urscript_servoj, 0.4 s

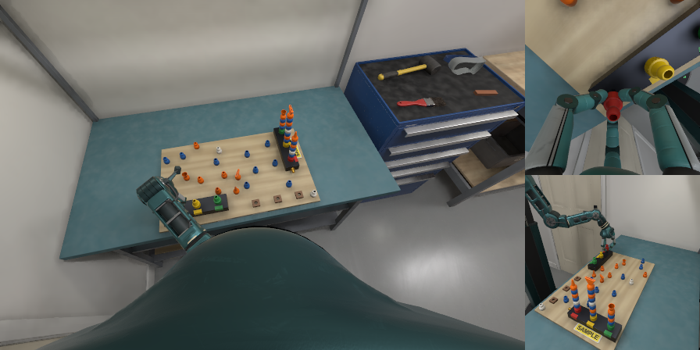R joints -42 18 85 -8 -65 -168, 437 308 78, -1 0 -100, -86 -51 0, 21, tips 0 -17 152, 16 10 152, -17 10 152. Torso joints 810. Base. Camera 98 -3 839, 51 -3 -86, -5 -100 0
servoj([-0.7392, 0.3190, 1.4893, -0.1366, -1.1273, -2.9263])
rq_move(219)
set_thumb([0.000, -0.017, 0.152])
set_index([0.016, 0.010, 0.152])
set_middle([-0.017, 0.010, 0.152])
set_torso([0.810])
set_base([0.000, 0.000, 0.0000])

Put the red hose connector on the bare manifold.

servoj([-0.7384, 0.3137, 1.4469, -0.1399, -1.0782, -2.9194])
rq_move(244)
set_thumb([0.000, 0.007, 0.138])
set_index([-0.014, -0.007, 0.130])
set_middle([0.014, -0.009, 0.129])
